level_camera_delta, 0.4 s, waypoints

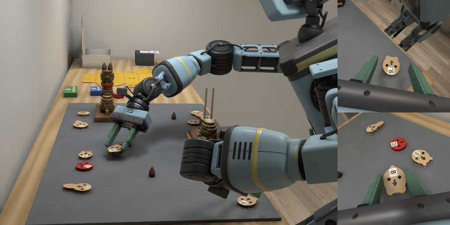R -132 470 1176, -38 63 -68, -87 0 49, 44. L 191 453 907, 56 56 61, 73 0 -68, 63. Base. Camera 515, 1 30 96, 100 -4 0

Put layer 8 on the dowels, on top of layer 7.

R608394565500466500491 L500500500 B500500500
